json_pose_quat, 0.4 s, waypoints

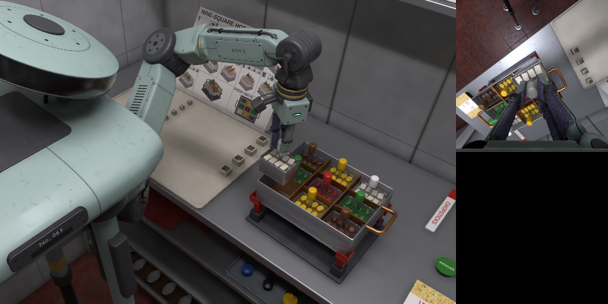R 535 -220 274, 0 2 -100, 56 83 1, 18. Base. Camera -165 -602 945, 59 45 -66, 64 -77 4
{"arm": {"position": [0.535, -0.220, 0.274], "rotation": [0.004, -0.295, -0.956, -0.007], "gripper": 0.018}, "base": [0.000, 0.000, 0.000]}

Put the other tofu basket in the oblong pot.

{"arm": {"position": [0.535, -0.230, 0.261], "rotation": [0.001, -0.300, -0.954, -0.003], "gripper": 0.011}}
